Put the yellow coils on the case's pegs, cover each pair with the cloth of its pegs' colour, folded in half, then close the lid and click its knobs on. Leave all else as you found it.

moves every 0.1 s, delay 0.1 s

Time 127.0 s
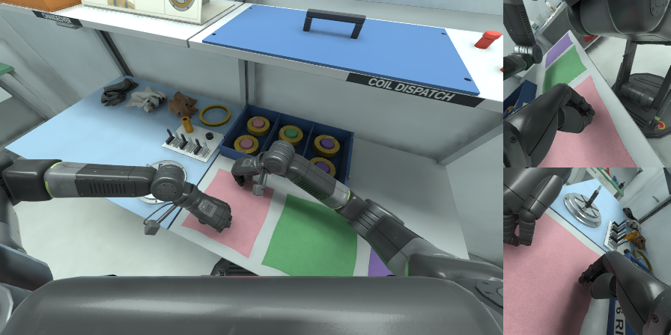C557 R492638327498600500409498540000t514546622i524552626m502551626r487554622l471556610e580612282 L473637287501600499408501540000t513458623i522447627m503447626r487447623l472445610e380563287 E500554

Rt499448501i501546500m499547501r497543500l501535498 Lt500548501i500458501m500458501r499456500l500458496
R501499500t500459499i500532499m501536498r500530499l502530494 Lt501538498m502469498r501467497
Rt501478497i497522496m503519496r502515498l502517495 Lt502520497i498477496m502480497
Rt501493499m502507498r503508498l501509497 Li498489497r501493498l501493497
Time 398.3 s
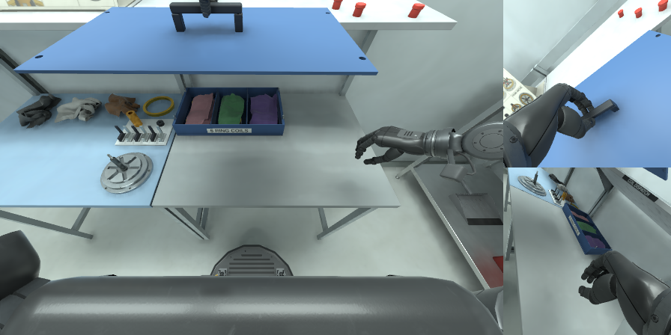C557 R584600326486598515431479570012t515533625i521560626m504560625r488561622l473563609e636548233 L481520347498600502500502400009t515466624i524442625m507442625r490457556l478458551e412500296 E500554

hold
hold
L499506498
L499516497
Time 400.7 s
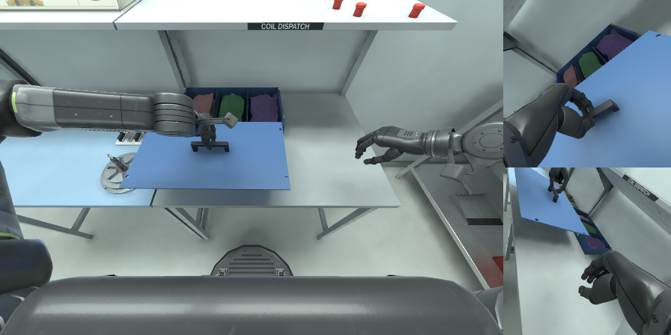C557 R584600326486598515431479570012t515533625i521560626m504560625r488561622l473563609e636548232 L466603343498600501500501400009t515466624i524442625m507442625r490457556l478458551e391538299 E500554

L498505498
hold
hold
hold
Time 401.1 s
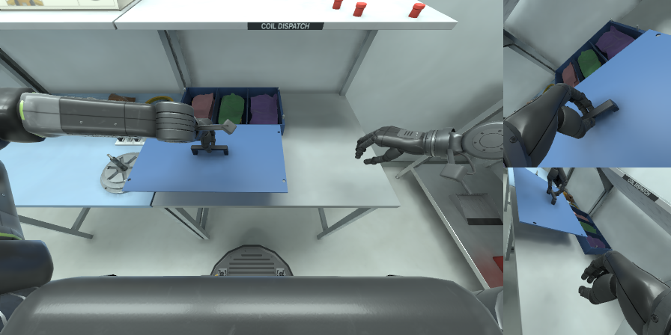C557 R584600326486598515431479570012t515533625i521560626m504560625r488561622l473563609e636548232 L465605342498600502500502400009t515466623i524442625m507442625r490457556l478458551e390539299 E500554

hold
hold
L499496500
hold
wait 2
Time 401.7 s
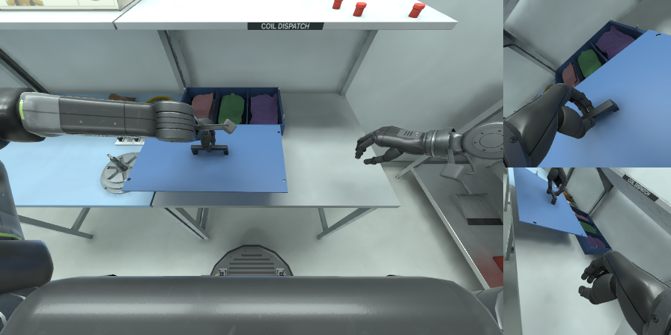C557 R584600326486598515431479570012t515533625i521560626m504560625r488561622l473563609e636548232 L465604342498600502500502400009t515466623i524442625m507442625r490457556l478458551e390539299 E500554

hold
B506497500
B517491500
B531485500
B542480500
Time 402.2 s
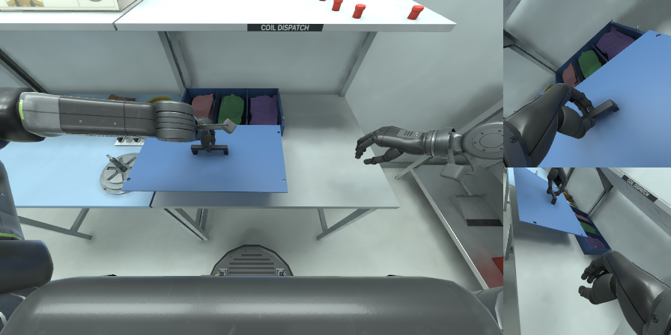C556 R584599327486598516431479570012t515533625i521560626m504560625r488561622l473563609e639548237 L466604343498600502500502400009t515466624i524442625m507442625r490457556l478458551e392539303 E500554

B551476500
B556472500
L501497500 B558471500
B557472499
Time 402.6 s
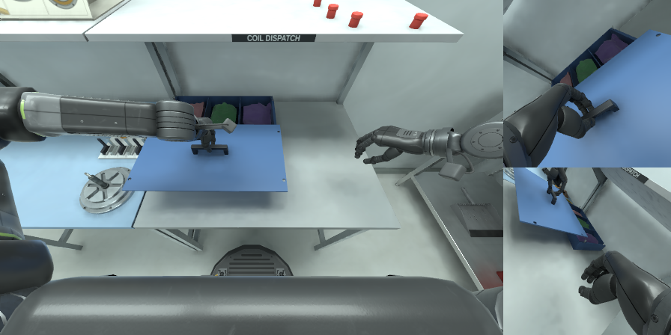C557 R584600327486598515431479570012t515533625i521560626m504560625r488561622l473563609e637548233 L465605343498600501500501400009t515466623i524442625m507442625r490457556l478458551e391539299 E500554

B554474499
B546477500
B537482500
B526488500
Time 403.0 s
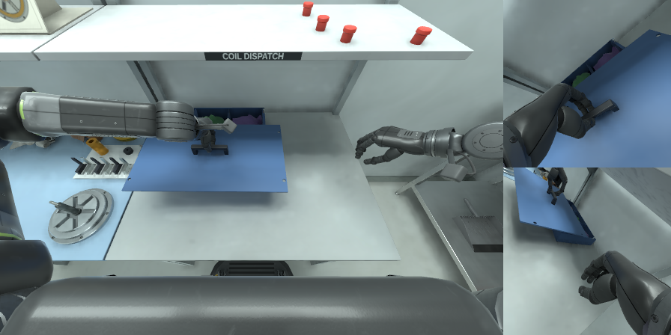C557 R584600326485598514431479570012t515533625i521560626m504560625r488561622l473563609e637548232 L465605342498600501500501400009t515466623i524442625m507442625r490457556l478458551e390539299 E500554

B514494500
hold
hold
hold
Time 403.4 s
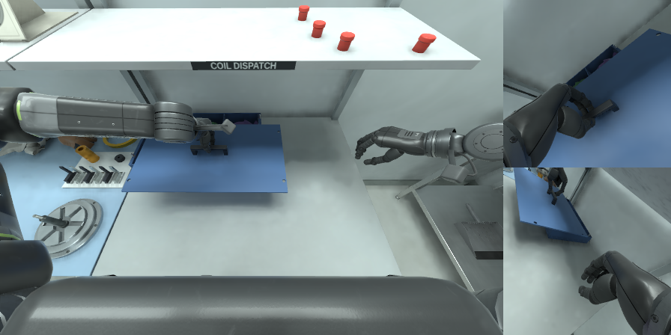C557 R583600325486598515431479570012t515533625i521560626m504560625r488561622l473563609e636548231 L465604342498600502500502400009t515466623i524442625m507442625r490457556l478458551e389539298 E500554

Lt510452468m498524486
hold
hold
hold
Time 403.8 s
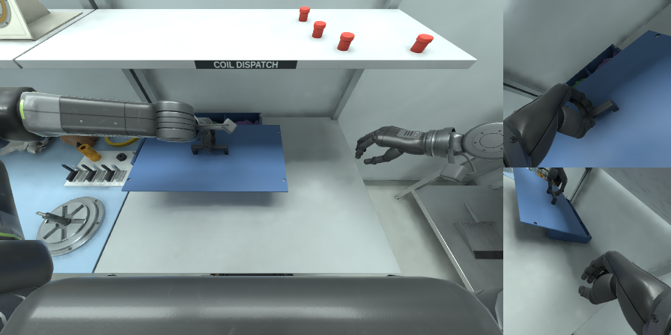C557 R584600326486598515431479570012t515533625i521560626m504560625r488561622l473563609e636548232 L465604343498600501500501400009t516466624i524442625m506442625r490457556l478458551e390539299 E500554

hold
hold
hold
Lt507451468m499521487
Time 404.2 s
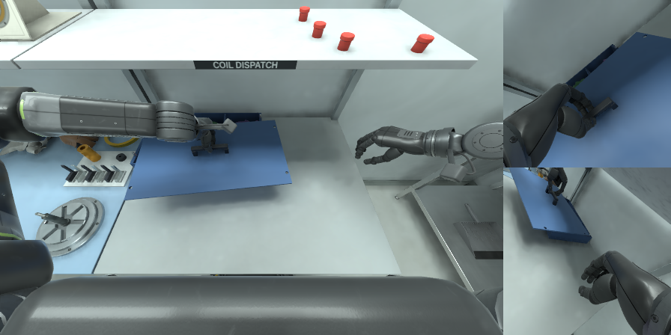C557 R584600326486598515431479570012t515533625i521560626m504560625r488561622l473563609e636548232 L465604343498600502500502400009t518467624i524442625m506444624r490457556l478458551e390539300 E500554

hold
hold
hold
hold
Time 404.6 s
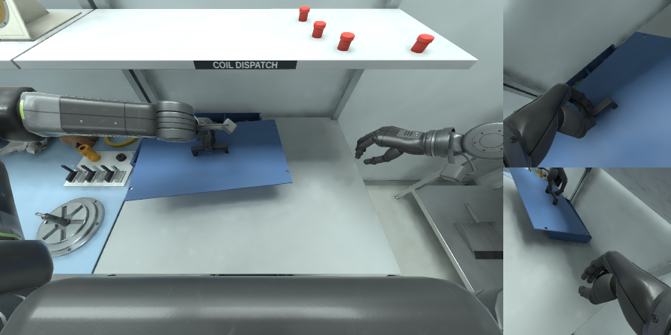C557 R584600326486598515431479570012t515533625i521560626m504560625r488561622l473563609e636548232 L465604343498600502500502400009t518467624i524442625m506443624r490457556l478458551e390539299 E500554

hold
hold
hold
Lt505451468
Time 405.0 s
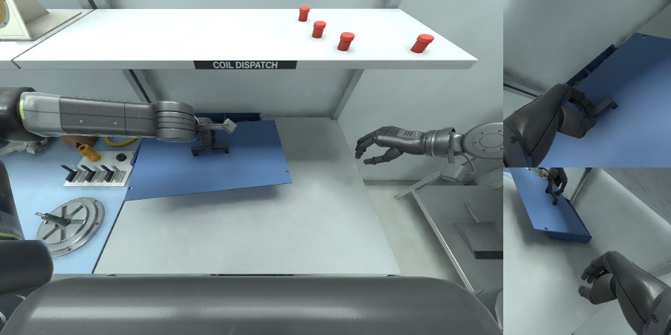C557 R584600326486598515431479570012t515533625i521560626m504560625r488561622l473563609e636548232 L465604343498600502500502400009t518467624i524442625m506443624r490457556l478458551e390539299 E500554

hold
hold
hold
hold
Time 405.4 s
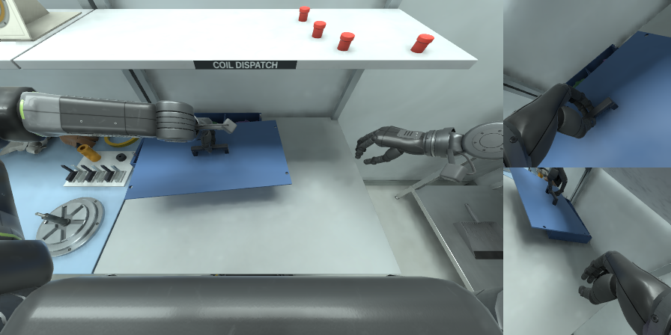C557 R584600326486598515431479570012t515533625i521560626m504560625r488561622l473563609e636548232 L465604343498600502500502400009t517466624i524442625m506443625r490457556l478458551e390539299 E500554

hold
hold
hold
hold
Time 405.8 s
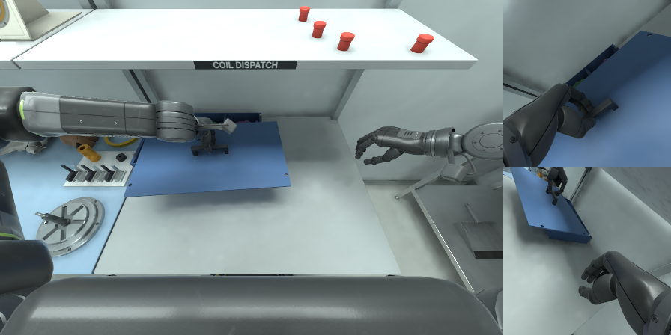C557 R584600326486598515431479570012t515533625i521560626m504560625r488561622l473563609e636548232 L465604343498600502500502400009t516466624i524442625m506443625r490457556l478458551e390539299 E500554

hold
hold
Le497508499
Le496518499
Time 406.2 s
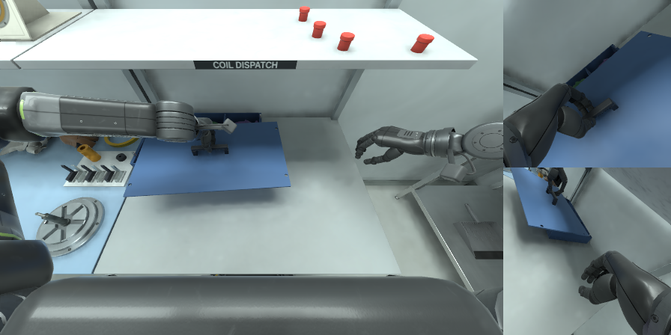C557 R584600326486598515431479570012t515533625i521560626m504560625r488561622l473563609e636548232 L465604343498600502500502400009t516466624i524442625m506443625r490457556l478458551e390540299 E500554

Le497527499
Le495529498
Le498529498
Le499529498
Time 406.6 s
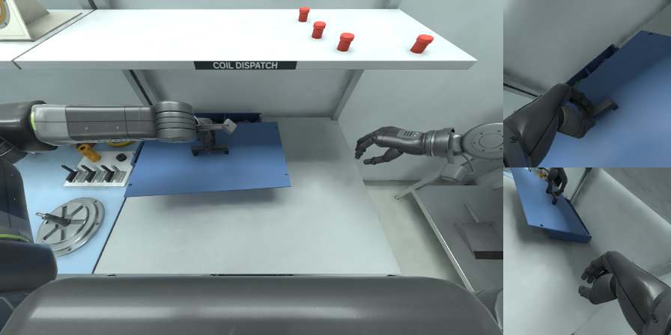C557 R584600326486598515431479570012t515533625i521560626m504560625r488561622l473563609e636548232 L465604343498600502500502400009t516466624i524442625m506443625r490457556l478458551e389551299 E500554

hold
hold
hold
hold
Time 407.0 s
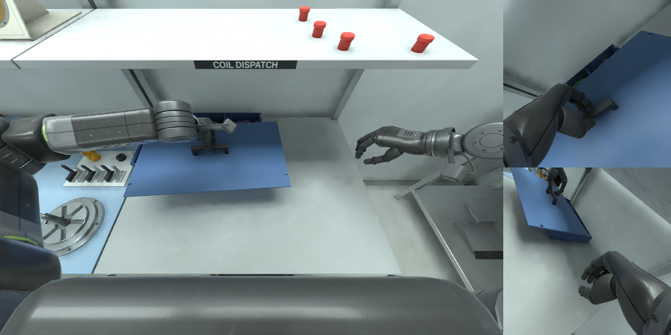C557 R584600326486598515431479570012t515533625i521560626m504560625r488561622l473563609e636548232 L465604343498600502500502400009t516466624i524442625m506443625r490457556l478458551e389556298 E500554

L499498500
L498498501500501500500
L497499503
L497499504500502500500
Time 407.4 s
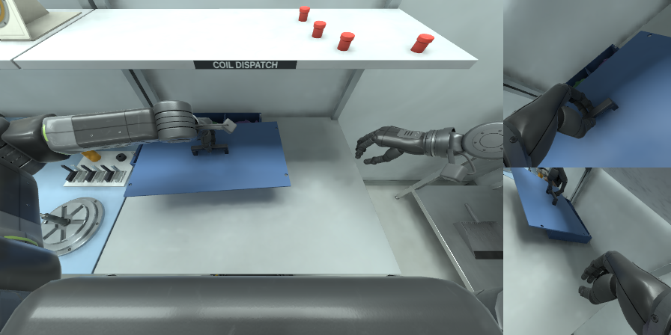C557 R584600326486598515431479570012t515533625i521560626m504560625r488561622l473563609e636548232 L465605343498600501500501400009t516466624i524442625m506443625r490457556l478458551e388556298 E500554

L497500505
L496500505500502500500
L496500505t505452469
L496500505500501500500
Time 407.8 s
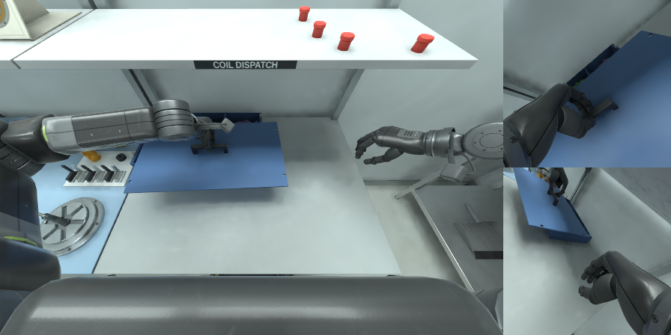C557 R584600326486598515431479570012t515533625i521560626m504560625r488561622l473563609e636548232 L464606345498600501497501400009t516466624i524442625m506443625r490457556l478458551e387556297 E500554

L496500505500501500500
L496499505500502500500
L496499506
L496499507500502500500
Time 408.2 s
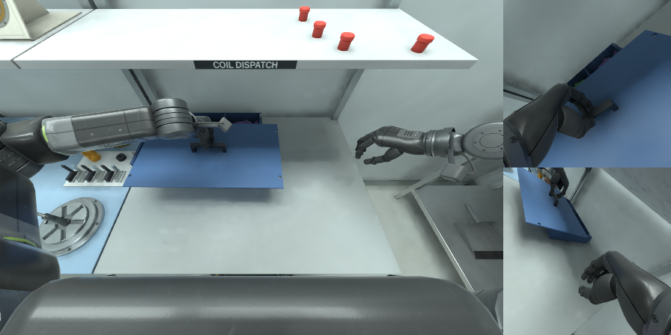C557 R584600326486598515431479570012t515533625i521560626m504560625r488561622l473563609e636548232 L463607347498600501496501400009t515466624i524442625m506442625r490457556l478458551e387556297 E500554

L495500508
L494499510501502500500t508452469m498524485
L493499512
L492498514
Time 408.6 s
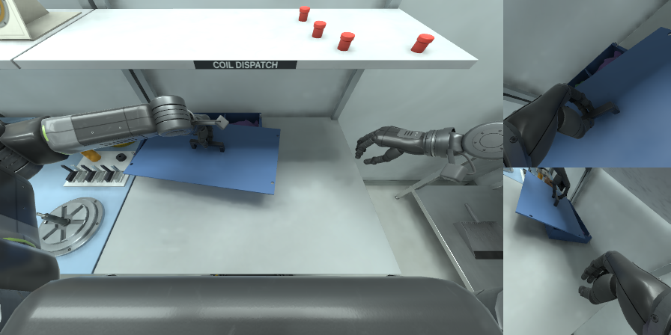C557 R584600326486598515431479570012t515533625i521560626m504560625r488561622l473563609e636548232 L461608351498600502493501400009t512466623i524443625m507441625r490457556l478458551e386557296 E500554

L492498515
L492497515
L492497516t512452469m498526484
L492497516
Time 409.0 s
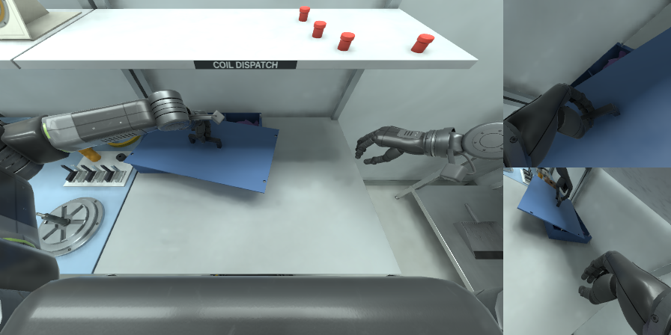C557 R584600326486598515431479570012t515533625i521560626m504560625r488561622l473563609e636548232 L458608358498600502493502400009t511466623i524444625m507440625r490457556l478458551e386557296 E500554

L492497515
L492497514
L492497515
L492497515
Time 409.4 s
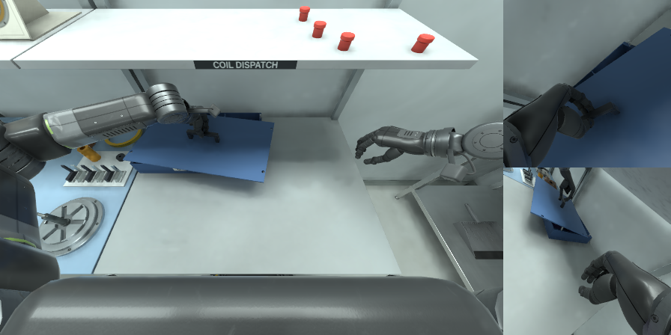C557 R584600326486598515431479570012t515533625i521560626m504560625r488561622l473563609e636548232 L455609364498600502493501400009t513466623i524444625m506441625r490457556l478458551e387557297 E500554

L493497515
L492497515
L493497515
L492497515t512452469
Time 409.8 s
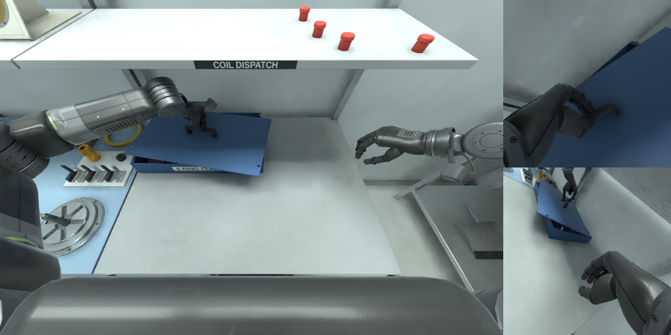C557 R584600326486598515431479570012t515533625i521560626m504560625r488561622l473563609e636548232 L452609370498600502493501400009t513466623i524444625m506441625r490457556l478458551e388557297 E500554

L493497513
L494497510
L496497506
L497497504
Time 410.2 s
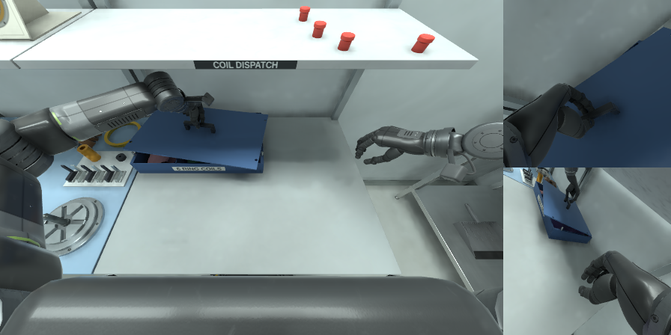C557 R584600326486598515431479570012t515533625i521560626m504560625r488561622l473563609e636548232 L450609376498600502493502400009t513466623i524443625m506441625r490457556l478458551e389558298 E500554

hold
hold
L498497500
Lt512452468
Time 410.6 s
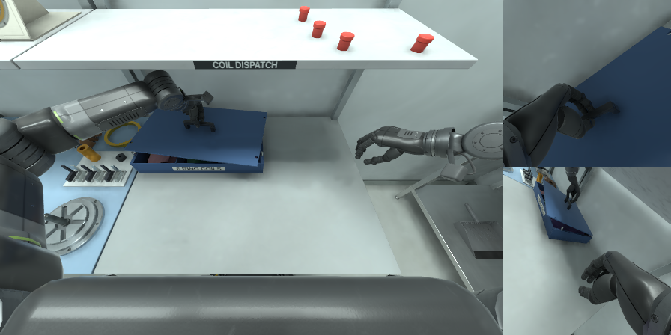C557 R584600326486598515431479570012t515533625i521560626m504560625r488561622l473563609e636548232 L450609377498600502493502400009t514466624i524444625m506441625r490457556l478458551e389558299 E500554

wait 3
L498496499
hold
L499495499
L500494499501499501500
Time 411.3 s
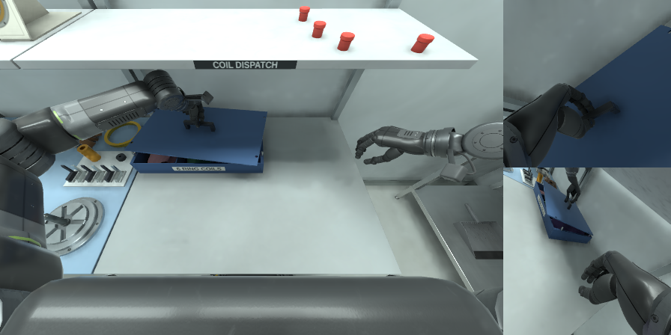C557 R584600326486598515431479570012t515533625i521560626m504560625r488561622l473563609e636548232 L450609377498600502493502400009t514466624i524444625m506441625r490457556l478458551e389558299 E500554

L500494499
L500494499501500501500
hold
L500495498501500501500
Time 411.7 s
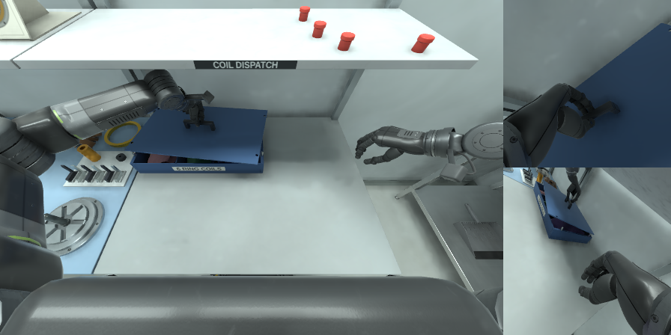C557 R584600326486598515431479570012t515533625i521560626m504560625r488561622l473563609e636548232 L450608377497600503493503400009t514466623i524443625m506441625r490457556l478458551e389557299 E500554

hold
hold
L499496499500499500500
Lt512452468m498526483
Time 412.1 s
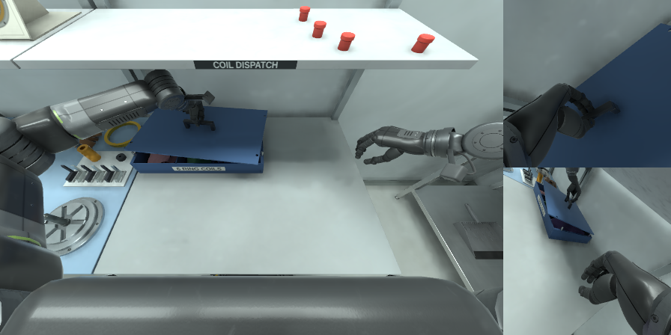C557 R584600326486598515431479570012t515533625i521560626m504560625r488561622l473563609e636548232 L450608377496600503493503400009t514466624i524443625m506441625r490457556l478458551e390557299 E500554

L499496499500498500500
hold
L499497499500498501500
L499497499500498501500
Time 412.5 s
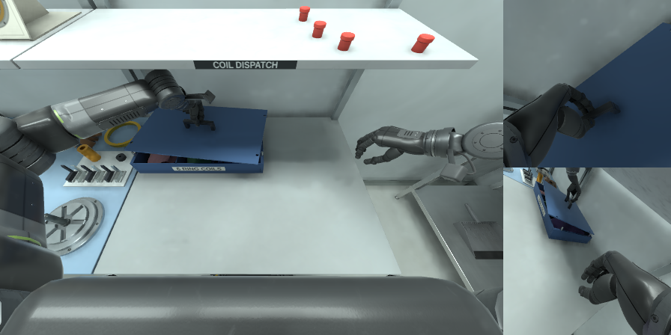C557 R584600326486598515431479570012t515533625i521560626m504560625r488561622l473563609e636548232 L450608377496600503495503400009t514466624i524444625m507441625r490457556l478458551e390557299 E500554

L499497499500497500500
L499496499501497500500e501496501
L498496499501497500500e501496501
L498496500500497501500e502498502
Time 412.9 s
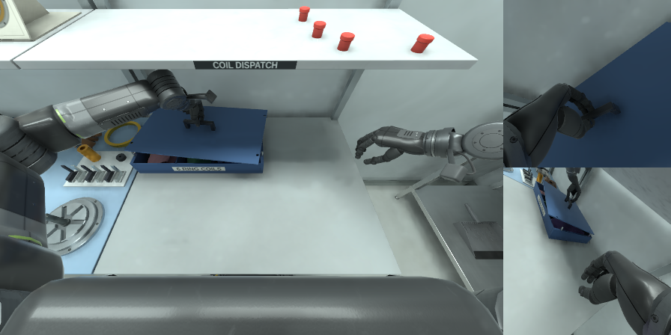C557 R584600326486598515431479570012t515533625i521560626m504560625r488561622l473563609e636548232 L450608377496600503498503400009t514466623i524444625m507441625r490457556l478458551e390557300 E500554

L498498499500497500500t514451468m498527482e502500502
L498498500500497500500e502499502
L497497500500496500500
L497496500500496501500
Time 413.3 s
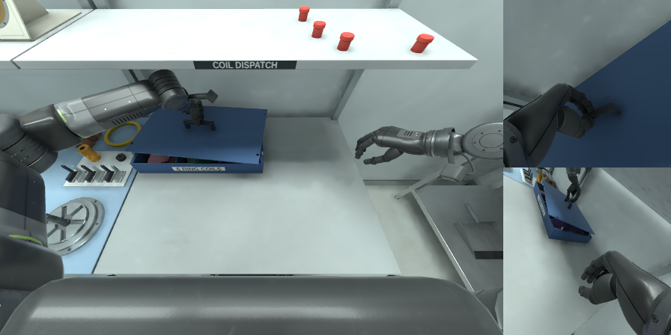C557 R584600326486598515431479570012t515533625i521560626m504560625r488561622l473563609e636548232 L450608377495600503501503400009t514467624i524444625m506441625r490457556l478458551e391557300 E500554

L497497499500496501500
L497497499500496500500
L497497500501496500500
L497497500
